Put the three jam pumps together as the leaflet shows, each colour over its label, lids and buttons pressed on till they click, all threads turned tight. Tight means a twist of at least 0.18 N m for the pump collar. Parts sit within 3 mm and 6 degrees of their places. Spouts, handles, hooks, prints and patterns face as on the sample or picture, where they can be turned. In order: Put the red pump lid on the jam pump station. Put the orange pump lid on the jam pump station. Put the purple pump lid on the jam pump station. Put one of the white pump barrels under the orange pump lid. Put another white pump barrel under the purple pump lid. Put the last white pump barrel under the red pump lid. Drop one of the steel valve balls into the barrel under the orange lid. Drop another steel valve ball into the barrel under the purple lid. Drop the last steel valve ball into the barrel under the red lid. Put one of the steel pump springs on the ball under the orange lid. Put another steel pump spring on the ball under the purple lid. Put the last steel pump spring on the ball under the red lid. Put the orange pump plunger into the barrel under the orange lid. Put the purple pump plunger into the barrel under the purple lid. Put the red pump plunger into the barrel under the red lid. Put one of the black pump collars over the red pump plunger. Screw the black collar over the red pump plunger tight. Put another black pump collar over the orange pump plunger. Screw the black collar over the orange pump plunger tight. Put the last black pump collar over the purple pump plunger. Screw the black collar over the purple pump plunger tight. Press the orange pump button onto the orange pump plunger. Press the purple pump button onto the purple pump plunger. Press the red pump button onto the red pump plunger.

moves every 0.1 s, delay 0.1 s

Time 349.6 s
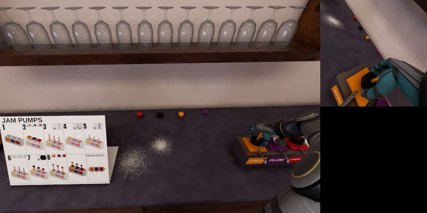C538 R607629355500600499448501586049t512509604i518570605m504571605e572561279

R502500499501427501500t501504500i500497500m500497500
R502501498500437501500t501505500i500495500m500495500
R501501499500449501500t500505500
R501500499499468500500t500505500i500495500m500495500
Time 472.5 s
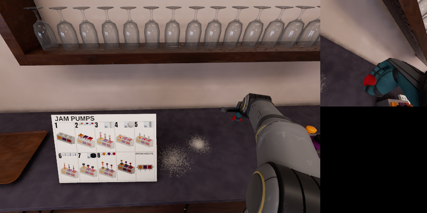C538 R586605364507599514547484587027t513518604i518557605m503558605e538549264

R527481472500506500500
R519486481
R511492489
hold
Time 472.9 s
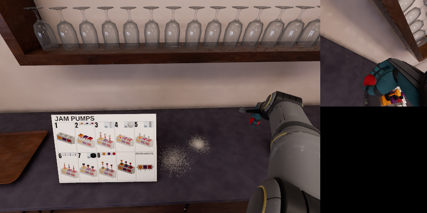C538 R595600355508599514552484584027t513518604i518557605m503558605e536549261

hold
hold
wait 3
R501501502
hold
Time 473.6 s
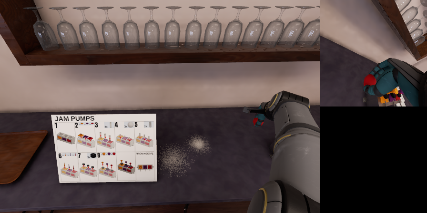C538 R595599354508599513552484584027t513518604i518557605m503558605e536549260

hold
hold
hold
B500498500
B500492500
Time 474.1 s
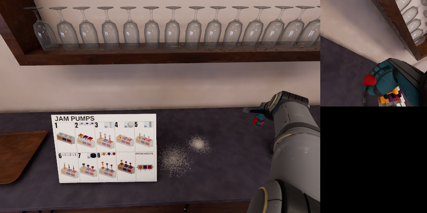C538 R596599354508599513552484584027t513518604i518557605m503558605e537549261

B500482500
Rt502514497i499491498m500496499 B500471500
B500462500
B500454501
